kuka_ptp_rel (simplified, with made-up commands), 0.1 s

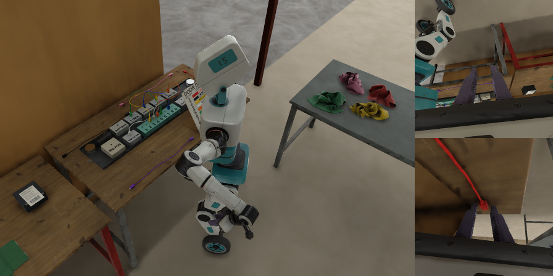R joints -22 108 -67 69 -21 80 162, 3 -593 20, -43 57 -70, -80 -60 0, 31. L joints 150 53 52 96 55 109 -7, -2 555 226, 50 -30 -81, 52 85 0, 31. Torso joints 376. Base. Camera -32 1290 1496, 8 -69 -72, -99 -16 5

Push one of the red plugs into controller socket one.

R: PTP_REL {A1 -0.08, A2 -0.29, A3 0.15, A4 0.02, A5 -0.14, A6 -0.26, A7 0.14}
